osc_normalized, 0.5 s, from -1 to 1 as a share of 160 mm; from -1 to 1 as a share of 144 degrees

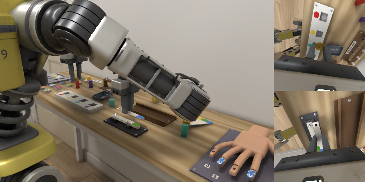R 309 -129 58, 0 0 -100, 99 -11 0, 17. L 341 199 118, 0 1 -100, 100 -7 0, 25. Base. Camera -247 -576 377, 76 56 -33, 59 -81 1

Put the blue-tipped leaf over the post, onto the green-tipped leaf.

[-0.106, 0.013, -0.009, 0.000, 0.000, -0.004, 0.74, 0.000, 0.000, 0.000, 0.000, 0.000, 0.000, 1.00, 0.000, 0.000, 0.000]
